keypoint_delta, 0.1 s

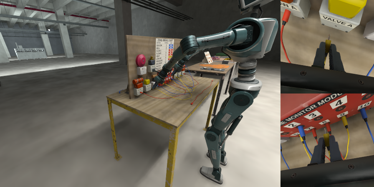R 348 290 1259, -46 85 24, 72 20 66, 11. L 115 343 995, -46 86 23, 58 9 81, 11. Base. Camera 420, -1 37 93, 100 2 0

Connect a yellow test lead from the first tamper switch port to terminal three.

R493507509502500494483496482 L493511507501499499511501518
